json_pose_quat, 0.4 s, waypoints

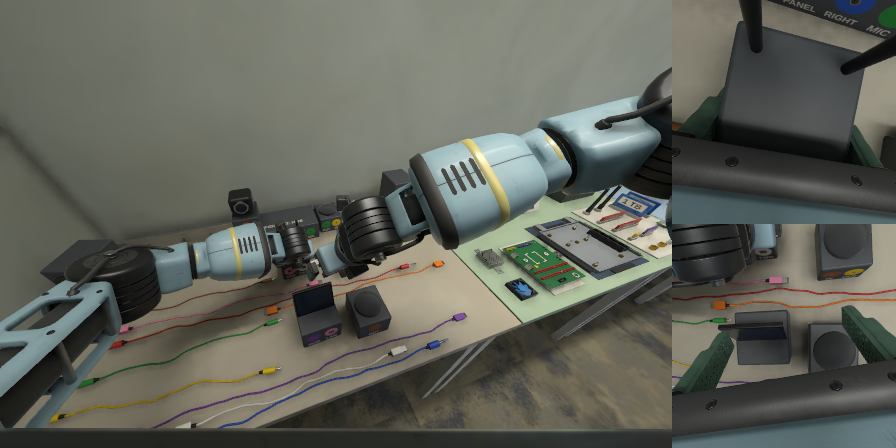R 434 0 203, 42 23 -88, 48 -88 0, 110. L 601 138 25, 49 17 -85, 34 -94 1, 90. Base. Head 0 40. Camera 115 0 589, 76 0 -64, 0 -100 0
{"right": {"position": [0.434, 0.000, 0.203], "rotation": [0.062, -0.938, -0.242, -0.239], "gripper": 0.110}, "left": {"position": [0.601, 0.138, 0.025], "rotation": [0.044, -0.948, -0.167, -0.267], "gripper": 0.090}, "base": [0.000, 0.000, 0.000], "head": [0.001, 0.701]}

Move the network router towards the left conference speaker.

{"right": {"position": [0.434, 0.001, 0.203]}, "left": {"position": [0.601, 0.138, 0.030], "rotation": [0.045, -0.948, -0.166, -0.266], "gripper": 0.080}}
